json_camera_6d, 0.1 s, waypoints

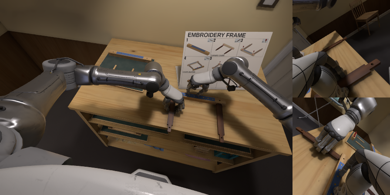R 252 -22 736, -3 56 83, -97 -20 10, 17, tips 15 27 134, 16 73 135, 7 48 80, -11 43 71. L 130 64 704, 0 67 74, -97 -18 16, 23, tips 15 -31 133, 24 -70 135, 7 -70 135, -11 -70 131. Base. Head 13 55. Camera 633, 0 -57 -82
{"right": {"position": [0.252, -0.022, 0.736], "rotation": [-0.226, 0.802, -0.553, -0.974, -0.203, 0.103], "gripper": 0.017, "thumb": [0.015, 0.027, 0.134], "index": [0.016, 0.073, 0.135], "middle": [0.007, 0.048, 0.080], "ring": [-0.011, 0.043, 0.071]}, "left": {"position": [0.130, 0.064, 0.704], "rotation": [-0.238, 0.723, -0.649, -0.971, -0.178, 0.158], "gripper": 0.023, "thumb": [0.015, -0.031, 0.133], "index": [0.024, -0.070, 0.135], "middle": [0.007, -0.070, 0.135], "ring": [-0.011, -0.070, 0.131]}, "base": [0.000, 0.000, 0.000], "head": [0.229, 0.960]}

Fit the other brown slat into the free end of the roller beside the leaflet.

{"right": {"position": [0.253, -0.020, 0.738], "rotation": [-0.224, 0.801, -0.556, -0.974, -0.205, 0.098], "gripper": 0.019, "thumb": [0.015, 0.026, 0.134], "index": [0.016, 0.074, 0.135], "middle": [0.007, 0.047, 0.080], "ring": [-0.011, 0.044, 0.072]}, "left": {"position": [0.130, 0.062, 0.706], "rotation": [-0.228, 0.725, -0.650, -0.974, -0.170, 0.151], "gripper": 0.008, "thumb": [0.013, -0.057, 0.123], "index": [0.023, -0.055, 0.130], "middle": [0.007, -0.064, 0.133], "ring": [-0.011, -0.066, 0.130]}, "base": [0.000, 0.000, 0.000], "head": [0.213, 0.957]}
